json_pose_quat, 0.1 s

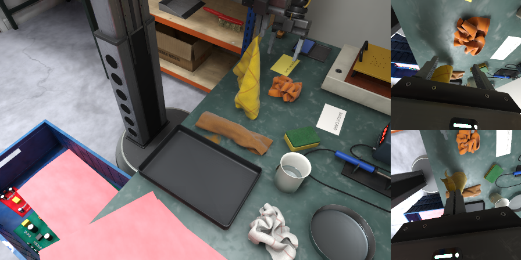R 404 25 312, 0 9 -100, 100 5 0, 2. L 440 187 153, 8 -38 -92, 100 -1 9, 80. Base. Camera 637 -634 741, -35 51 -79, 83 56 0
{"right": {"position": [0.404, 0.025, 0.312], "rotation": [0.032, -0.688, -0.724, -0.033], "gripper": 0.002}, "left": {"position": [0.440, 0.187, 0.153], "rotation": [0.166, 0.702, 0.684, -0.105], "gripper": 0.080}, "base": [0.000, 0.000, 0.000]}

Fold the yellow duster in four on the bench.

{"right": {"position": [0.404, 0.020, 0.329], "rotation": [0.033, -0.698, -0.714, -0.032], "gripper": 0.000}, "left": {"position": [0.440, 0.186, 0.152]}}
